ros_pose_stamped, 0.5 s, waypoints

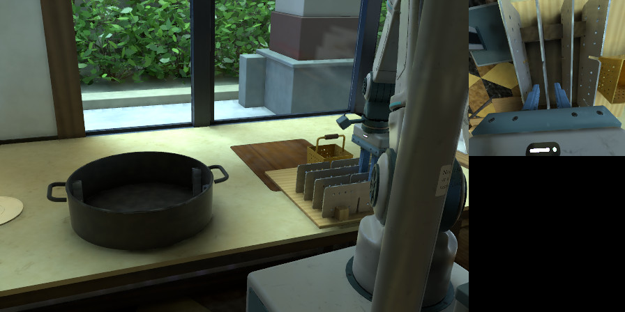R 416 -232 81, 0 0 -100, 100 -7 0, 30. Camera -374 491 535, 84 -38 -37, -40 -91 2
pose: {position: {x: 0.4160, y: -0.2316, z: 0.0808}, orientation: {x: 0.733, y: 0.680, z: 0.002, w: 0.001}}
gripper: {position: 0.0300}

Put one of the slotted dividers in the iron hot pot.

pose: {position: {x: 0.4162, y: -0.2316, z: 0.0700}, orientation: {x: 0.733, y: 0.680, z: -0.003, w: 0.001}}
gripper: {position: 0.0000}
